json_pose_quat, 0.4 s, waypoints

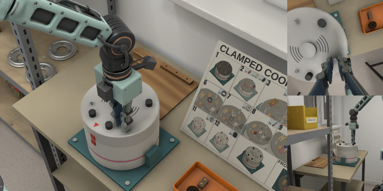R 409 -73 923, 0 0 -100, 7 -100 0, 15. Base. Camera 43 -602 1754, 42 51 -75, 76 -65 -2
{"arm": {"position": [0.409, -0.073, 0.923], "rotation": [0.001, -0.999, -0.034, -0.001], "gripper": 0.015}, "base": [0.000, 0.000, 0.000]}

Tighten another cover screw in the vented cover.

{"arm": {"position": [0.412, -0.070, 0.933], "rotation": [0.001, -0.920, -0.392, 0.000]}}
